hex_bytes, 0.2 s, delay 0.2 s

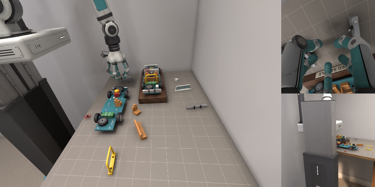R -159 323 714, 0 100 -1, 99 0 12, 48, tips 0 -32 147, 30 -10 147, 19 26 147, -19 26 146, -30 -10 147. Base. Camera 406, -6 55 84, 99 11 0

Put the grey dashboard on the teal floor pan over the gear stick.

90E83186F7EB8017D5B34800800800800800800800800800800800800800800800800800800
